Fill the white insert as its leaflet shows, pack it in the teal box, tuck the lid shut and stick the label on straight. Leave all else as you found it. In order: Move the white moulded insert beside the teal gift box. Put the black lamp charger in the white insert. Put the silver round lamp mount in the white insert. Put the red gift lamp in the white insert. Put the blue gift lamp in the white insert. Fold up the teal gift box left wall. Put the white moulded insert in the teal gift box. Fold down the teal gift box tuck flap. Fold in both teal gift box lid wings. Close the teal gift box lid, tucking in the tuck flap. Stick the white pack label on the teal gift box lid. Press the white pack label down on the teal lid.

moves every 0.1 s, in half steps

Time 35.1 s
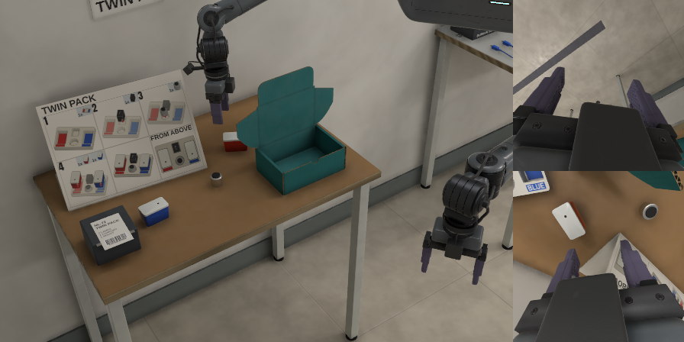C539 R459763645501600500488500401062e522663667 L590764489500600500407500536094e658705549

R483520453499426501500e464500485
R484520452500428500500e458494485
R487522449500426500500
R490526449499426501500
R493528449499426501500
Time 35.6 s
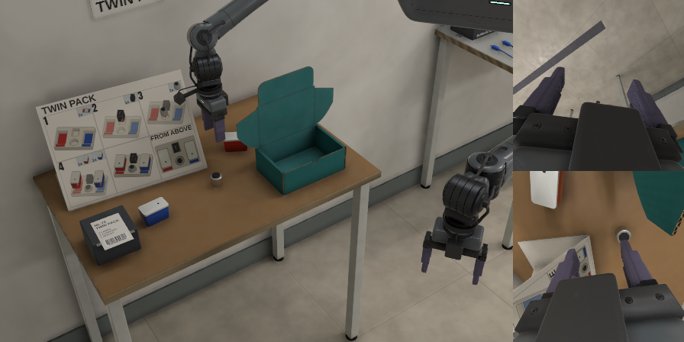C539 R455769631500600500556499417062e510662663 L591764489500600500407500536094e658705549

R495530449500428500500
R498532449500428500500e462504472
R501532452499432501500
R504526463500446500500
R502518473500462500500
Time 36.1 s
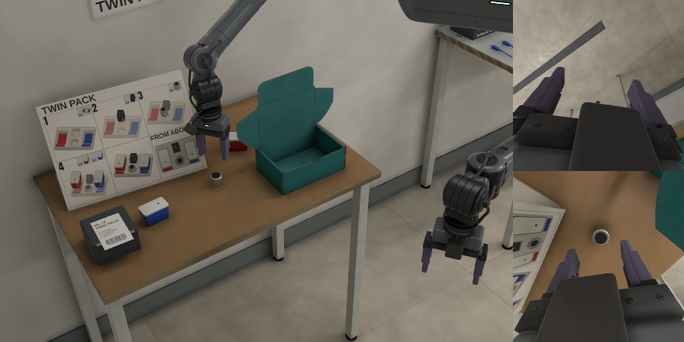C539 R455778618501600500595499468062e500662655 L591764489500600500407500536094e658705549

R500510486499480501500
hold
R501500501500500500500
hold
R500502500
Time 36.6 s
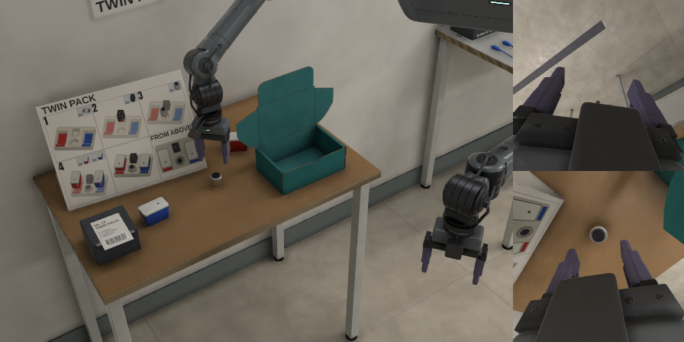C539 R455779616500600500597500477062e498662654 L591764489500600500407500536094e658705549

R500516500
R500530500
R501542499
R501550501
R501548501e506534475
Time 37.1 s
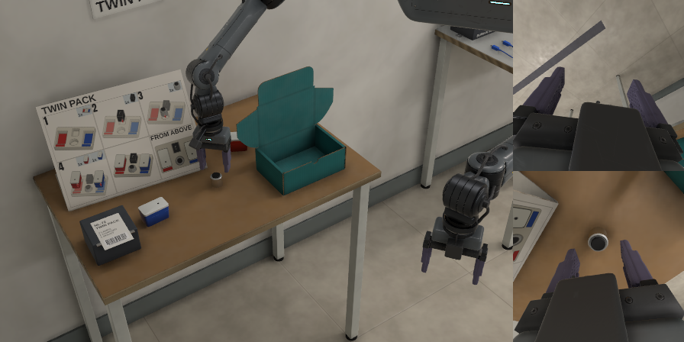C539 R456788616500600500597500477062e498667650 L591764489500600500407500536094e658705549

R500542500e506532475
R500534500e502524479
R500524500e502516484
R500512500
hold
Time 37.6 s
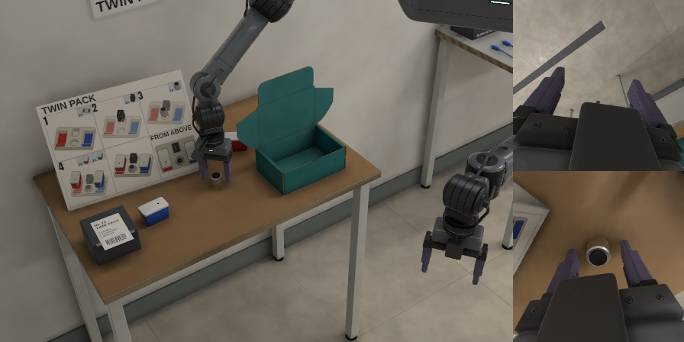C539 R456796616500600500597500477062e499673645 L591764489500600500407500536094e658705549

hold
R500500500500500500460
R500500500500500500460
R500500500500500500460
hold
R500500500500500500460
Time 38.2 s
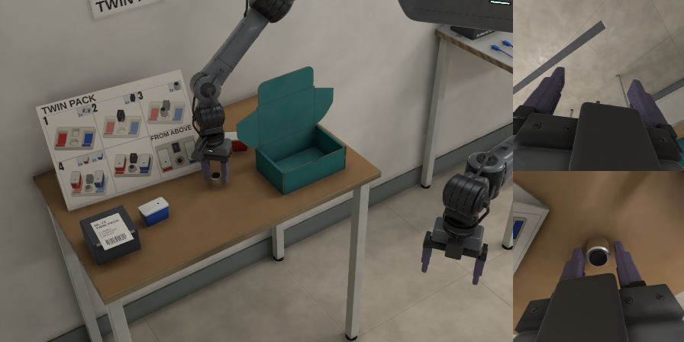C539 R456797616500600500597500477038e499673645 L591764489500600500407500536094e658705549

R500500500500500500460
R500500500500500500467
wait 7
R499500501
hold
hold
hold
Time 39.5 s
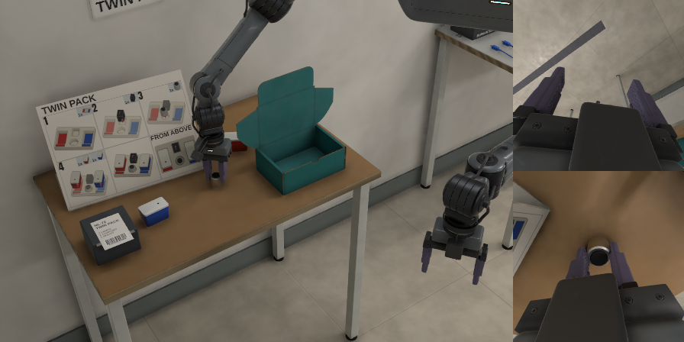C539 R455797617500600500597500477032e499673645 L591764489500600500407500536094e658705549

R500478500
R500454500
R497436503500502500500
R494426506500508500500e501458538
R486420517500520497500e505460537
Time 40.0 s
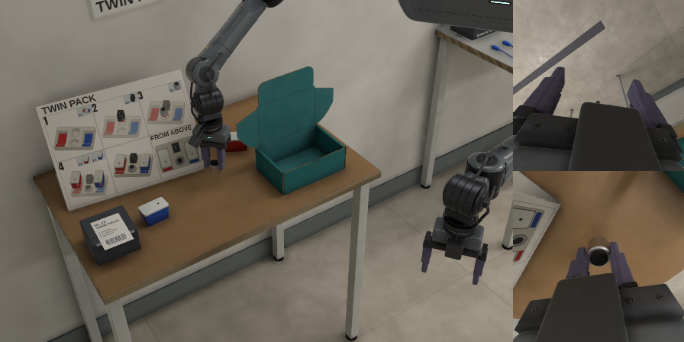C539 R455783617499600500597500474032e499664653 L591764489500600500407500536094e658705549

R478418529500536497500
R476418545500548500500
R482420559500556500500e542488538
R493426571500560500500e552498536
R507436579501562499500e552490536
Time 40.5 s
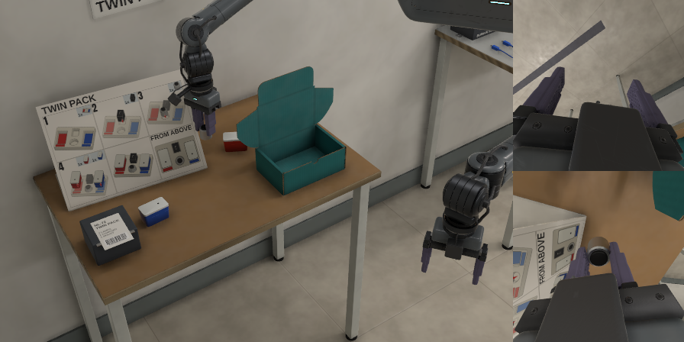C539 R450761630500600499575500434032e507658663 L591764489500600500407500536094e658705549

R517446587501564499500
R528458590499564499500
R538470591499564499500
R545478593500564500500
R550490590501562499500
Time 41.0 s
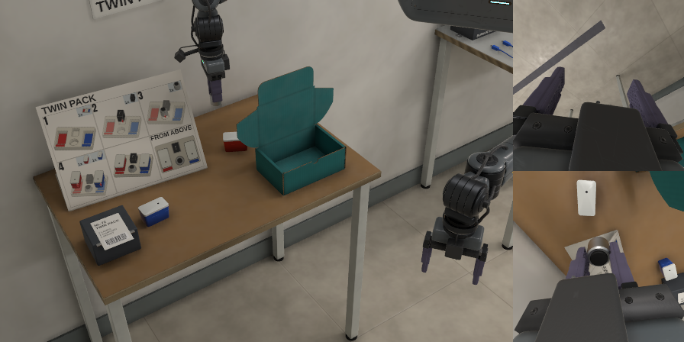C539 R458749655500600499523499403032e524654673 L591764489500600500407500536094e658705549

R558502586501560499500e569506514
R563514581500554500500e573512510
R569524575500546500500e571514504
R569534567500528500500e571528493
R570546555500510500500e564534486
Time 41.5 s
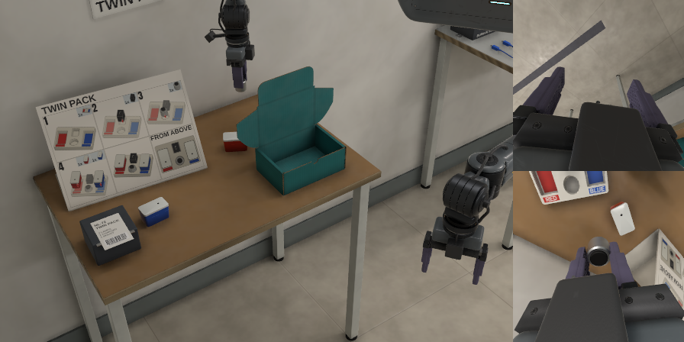C539 R475754677500600499478499402032e543658675 L591764489500600500407500536094e658705549

R573560541e560542479
R570568530e559550469
R563574511e549550464
R555574497e537538470
R540558492
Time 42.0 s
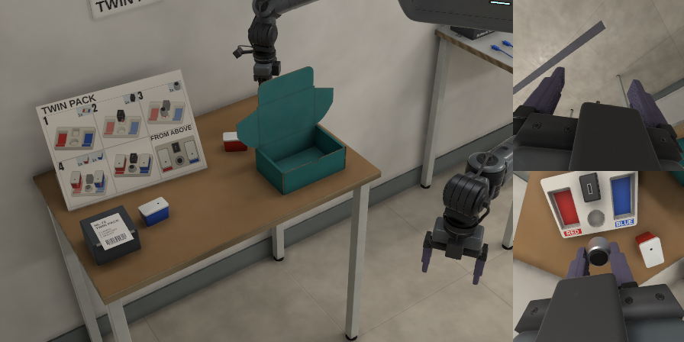C539 R494773683501600499477499403032e557670667 L591764489500600500407500536094e658705549

R524538493
R511518497
hold
hold
hold
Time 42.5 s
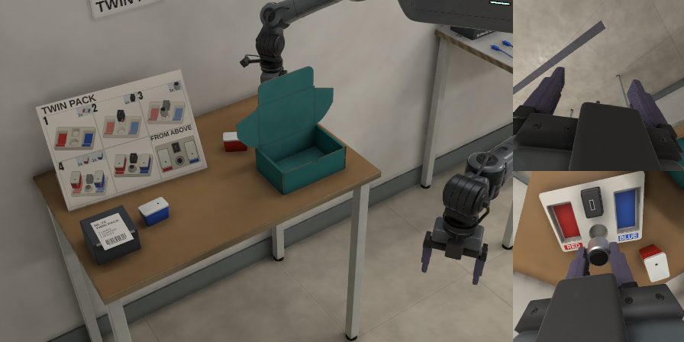C539 R497778682500600499477500403032e559671665 L591764489500600500407500536094e658705549

R500520500
R500542500
R499552499
R500550500
R500542500
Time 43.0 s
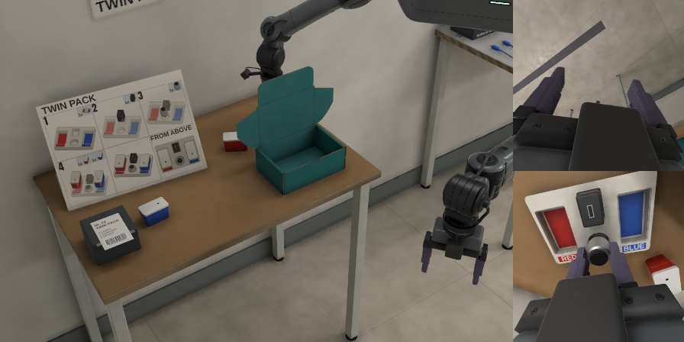C539 R497790682501600499477499403032e554675663 L591764489500600500407500536094e658705549

R500532500
R500526500
R500522500501500501515e493514487
R500512500
hold
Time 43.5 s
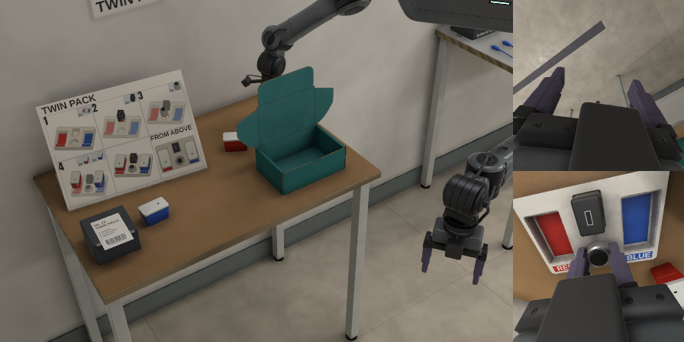C539 R497796682500600500477500403032e551678660 L591764489500600500407500536094e658705549

hold
hold
hold
hold
hold
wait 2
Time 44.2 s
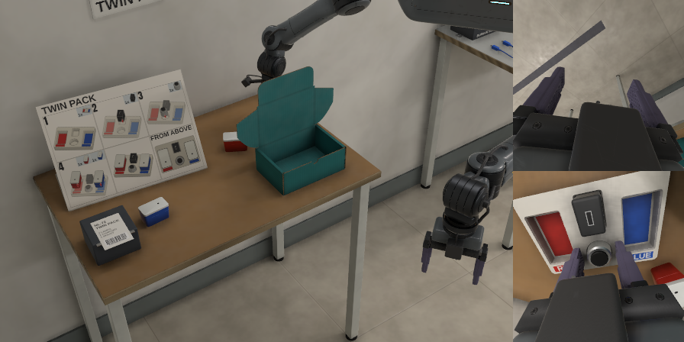C539 R497796682500600500477500403047e551678660 L591764489500600500407500536094e658705549

R500478500
R500456500
R499438501
R493432496499500499522
R471448478e501492507
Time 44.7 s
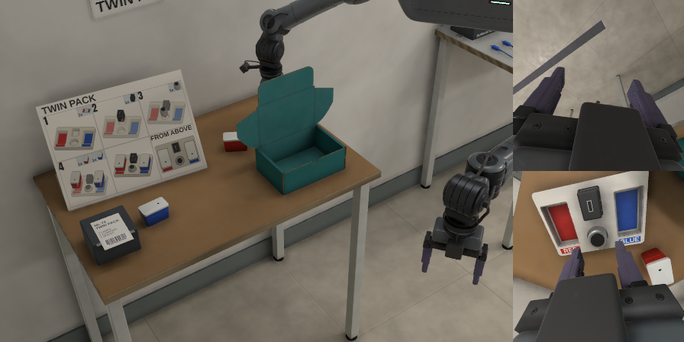C539 R496782682500600500477500403047e557673664 L591764489500600500407500536094e658705549

R444468459
R426482443500490500500
R416490442500478500500
R419494442500472500500
R426492446500470500500e435508490
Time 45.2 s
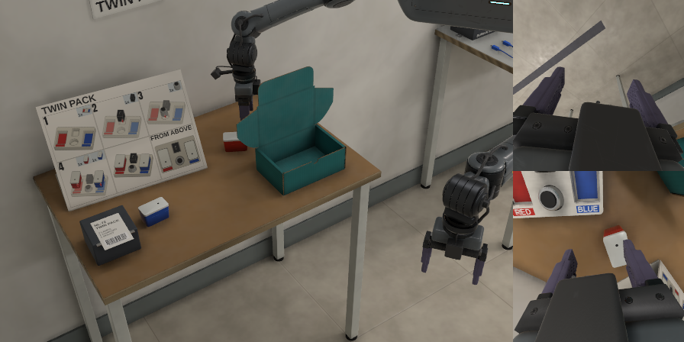C539 R475778666500600500494500400069e543675664 L591764489500600500407500536094e658705549

R444494459500474500500e449508488
R462496472500482500500
R482498487
R494500497
hold
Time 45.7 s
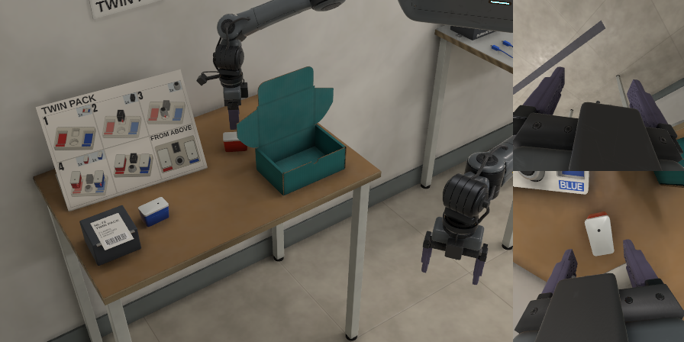C539 R468777661500600500505500400069e535676662 L591764489500600500407500536094e658705549

hold
R499516499
R500532497
R499544496
R499550499500498500500
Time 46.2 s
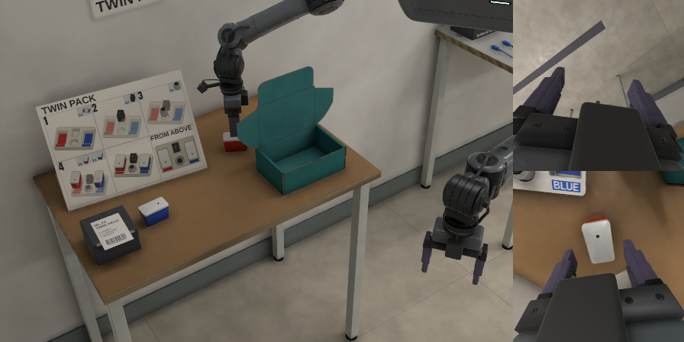C539 R468785661500600500505500400069e533677660 L591764489500600500407500536094e658705549

R500548500
R500540500
R501532499
R500524500
R500514500
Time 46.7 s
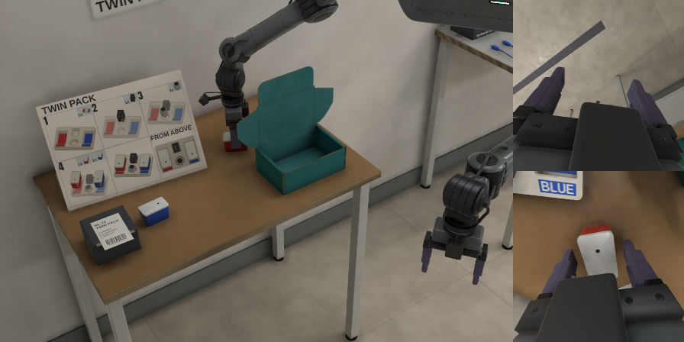C539 R468794661500600500505500400069e528680655 L591764489500600500407500536094e658705549

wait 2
R500500500500500500460
R500500500500500500460
R500500500500500500460
hold
R500500500500500500460
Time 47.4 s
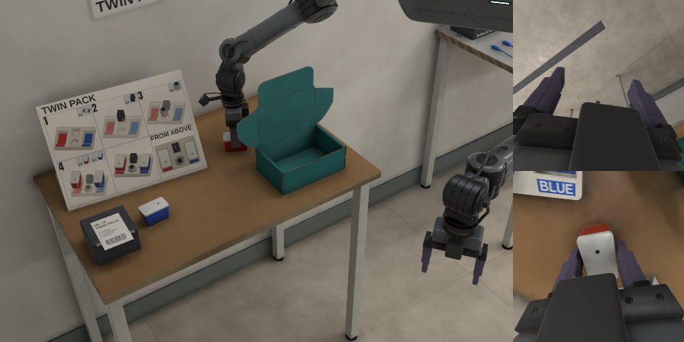C539 R468794661500600500505500400044e528681655 L591764489500600500407500536094e658705549

R500500500500500500460
R500500500500500500490
R500500500500500500490
R500500500500500500490
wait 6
R500478500e513498507
R500456500e524492516
R500440503500504500500
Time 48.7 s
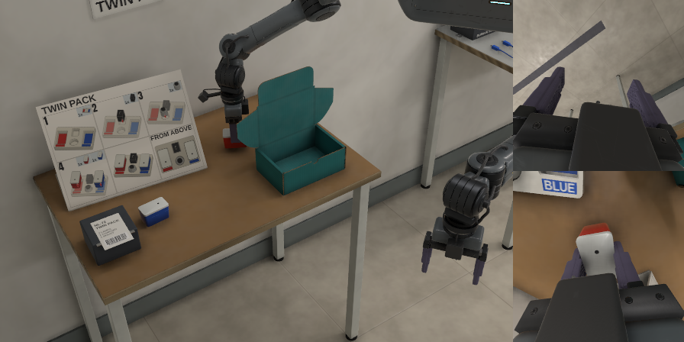C539 R468789661500600500505500400042e531680657 L591764489500600500407500536094e658705549

R503432503500510500500
R508432509499530499500
R518438516499552499500
R522444520500564500500e541504502
R525452520500570500500e538510497
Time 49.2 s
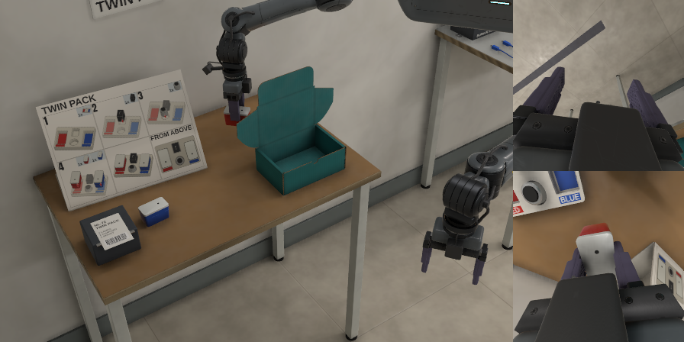C539 R471771664500600500470500405042e541677662 L591764489500600500407500536094e658705549

R528460520499572499500e534508495
R529464525499572499500e528496503
R531468526499572499500e527484513
R531472526500572500500e525476520
R531476526501572499500e525472523
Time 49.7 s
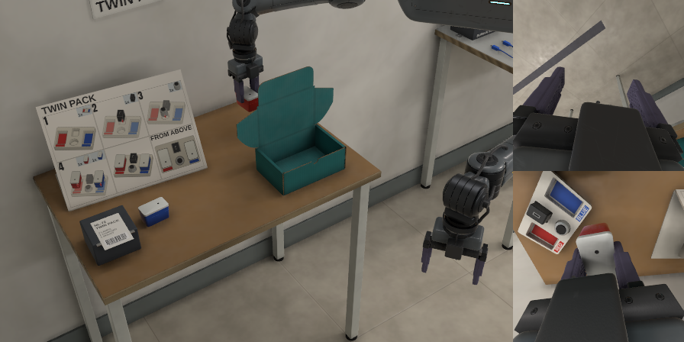C539 R479761671500600500416500446042e550675664 L591764489500600500407500536094e658705549

R531482526500572500500e524476516
R532486528500572500500e527488505
R532490528499570499500e524486508
R532496528499570499500e524490505
R531500529500572500500
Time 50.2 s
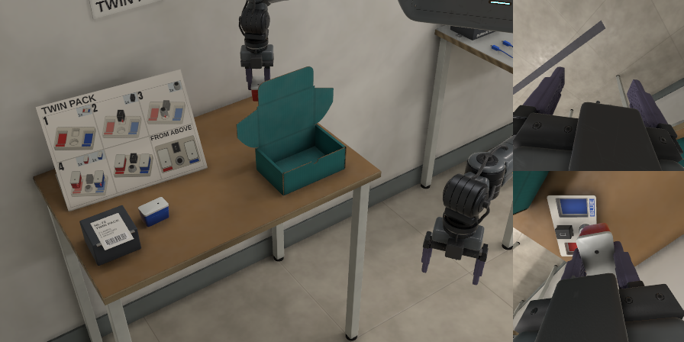C539 R488758678500600499401500512042e557670667 L591764489500600500407500536094e658705549

R532506525501572499500
R532510525501570499500
R532514528500570500500
R532518528500572500500e520520481
R531522526500572500500e515522478
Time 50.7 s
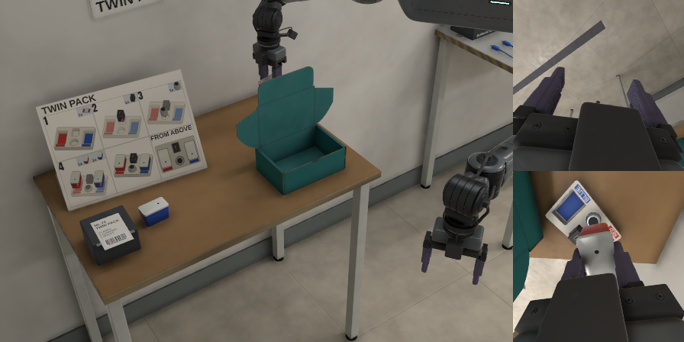C539 R497761686500600499432501573042e563674663 L591764489500600500407500536094e658705549

R528528523501570499500e512520480
R528532526501570499500e509520480
R526536525500570500500
R525540520500570500500
R524540519503566500500
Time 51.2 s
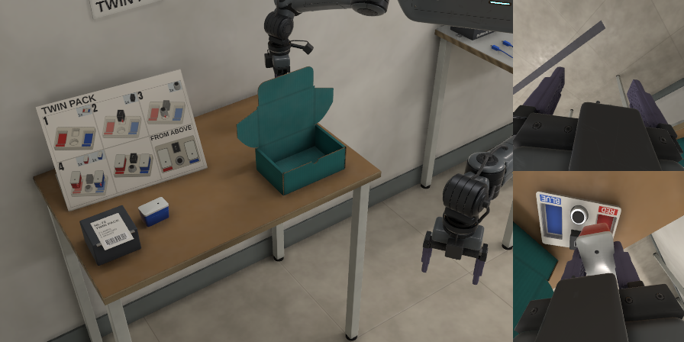C539 R505771693500600499494501600042e565679657 L591764489500600500407500536094e658705549

R520534515503552500500
R513524510500536500500
R504512504500518500500
R499502501
hold
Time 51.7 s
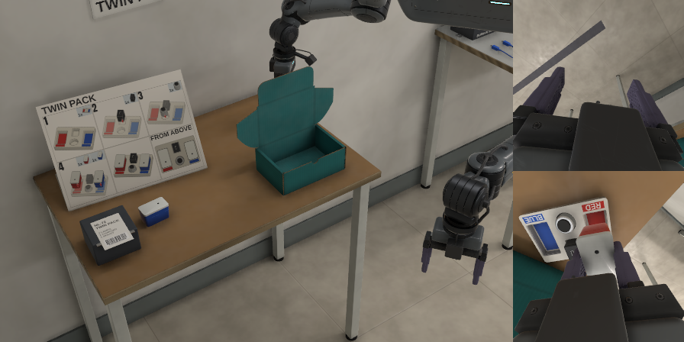C539 R508776695500600500523500597042e565682655 L591764489500600500407500536094e658705549

hold
R500520500500500500500
R500540500
R499552499
R500552500
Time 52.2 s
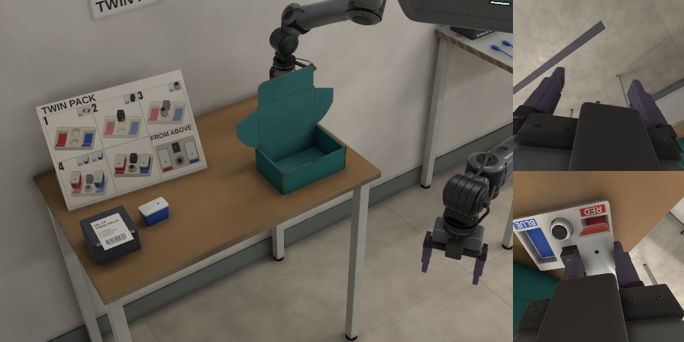C539 R507785695500600499523501597042e561683654 L591764489500600500407500536094e658705549

R500542500
R500532500
R500526500
R500522500500500500514
R500512500
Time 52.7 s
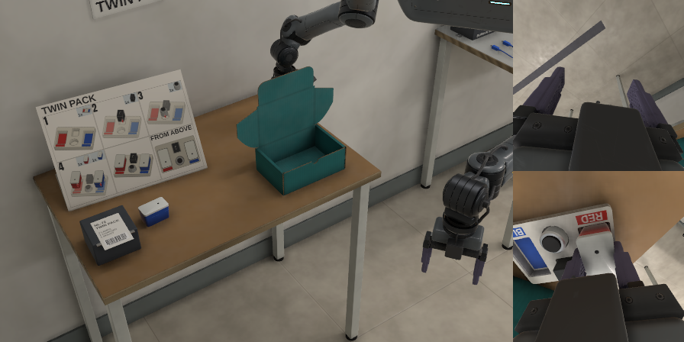C539 R507794695500600499523501597042e556685654 L591764489500600500407500536094e658705549

R500502500
hold
hold
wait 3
R500478500
R500452500e528496498
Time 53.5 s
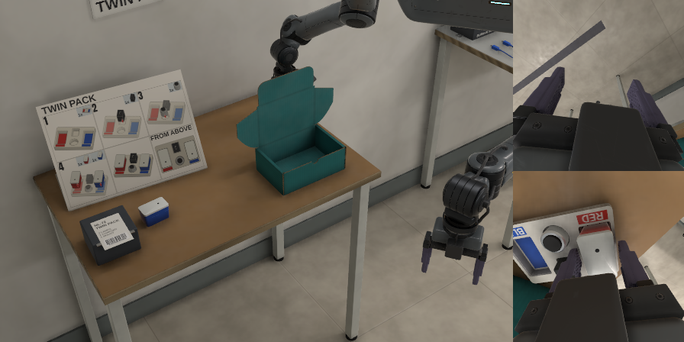C539 R507792695500600499523500597056e558684654 L591764489500600500407500536094e658706549

R499436501
R492428491500500500514
R474426475
R456432459
R445438445e486500503
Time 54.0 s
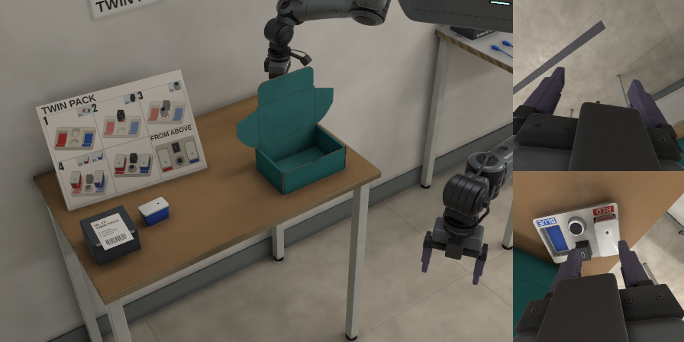C539 R502772690500600500523500597057e563683653 L591764489500600500407500536094e658705549

R438444435e480488519
R438448429e475474535
R438450427e469466540
R441456421e461464540
R442462414e453464537
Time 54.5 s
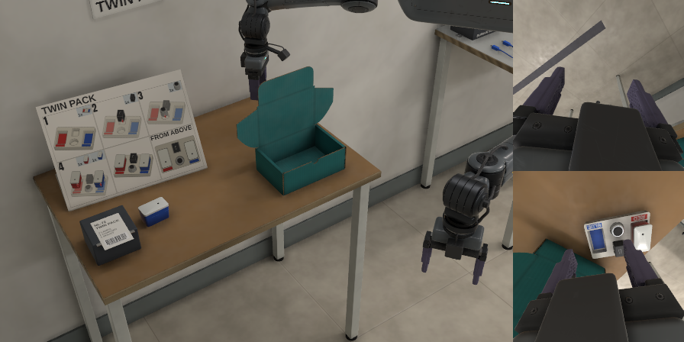C539 R485758670500600500523500597070e556676662 L591764489500600500407500536094e658705549

R444466413e444464534
R447468413497496500500e437466530
R448472408499490499500e427464525
R450478407500486500500e416456522
R451482406499482501500e409450518
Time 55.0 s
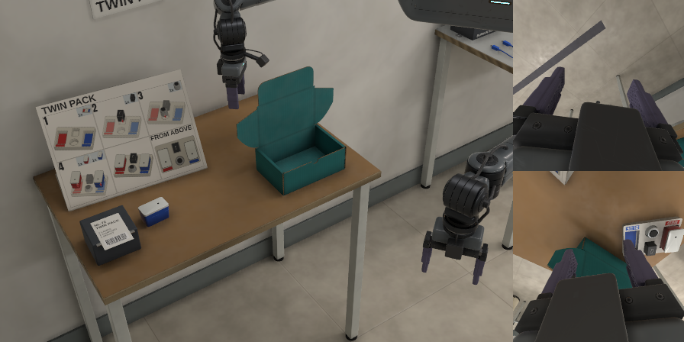C539 R471750645500600500517500599070e537666669 L591764489500600500407500536094e658705549

R457484406499480499500e402454508
R457488403499480499500e404472490
R458492402499480501500e406476477
R462498400499482501500e410484467
R464500402500482500500e415498454
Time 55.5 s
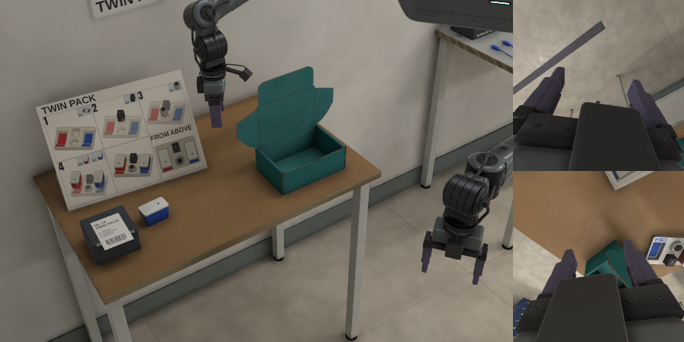C539 R459747618500600500498500600070e511658665 L591764489500600500407500536094e658705549

R465504397499480499500e409488449
R468508397499480499500e411484442
R471512398500480500500e421494432
R475516396499480501500e420482425
R477520401499482501500e425480422
